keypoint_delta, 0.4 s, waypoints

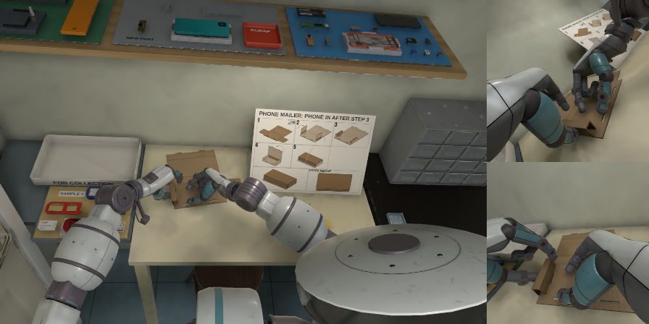R -58 1103 793, -70 70 -10, -14 -1 99, 20, tips 22 30 153, 24 86 154, 9 54 93. L -121 1077 795, 29 87 40, -53 49 -69, 24, tips 20 -27 154, 22 -88 155, 8 -54 93. Base. Camera 1122, 8 75 65, 99 -11 0

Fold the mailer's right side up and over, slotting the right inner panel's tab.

R496511501503501491502503500t500500500i496502501m500500500 L504501503502498502498503496t503499499i500500500m500500500 B500500500
